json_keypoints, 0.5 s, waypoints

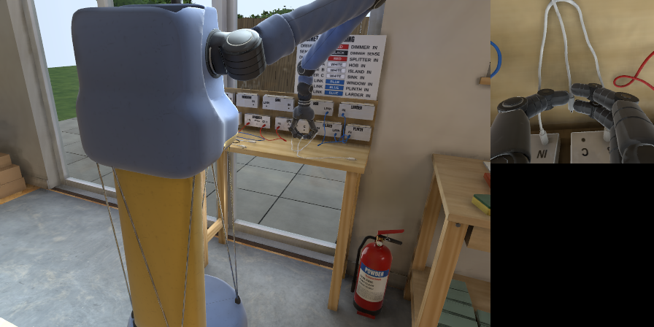R 659 -333 879, 10 -1 -100, 17 99 1, 3, tips 0 -16 159, 15 7 160, -15 13 160. Camera -963 -661 1377, 86 34 -37, 38 -93 1
{"arm": {"points": [647.2, -332.5, 998.9, 656.8, -344.6, 879.4, 660.7, -321.9, 879.6], "thumb": [0.0, -15.8, 158.5], "index": [15.2, 6.7, 160.1], "middle": [-15.2, 12.7, 160.5]}}

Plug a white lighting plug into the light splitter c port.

{"arm": {"points": [670.5, -317.5, 1018.3, 680.8, -327.8, 898.8, 683.6, -307.5, 899.0], "thumb": [0.0, -12.5, 156.9], "index": [15.2, 5.6, 159.1], "middle": [-15.2, 8.9, 158.5]}}
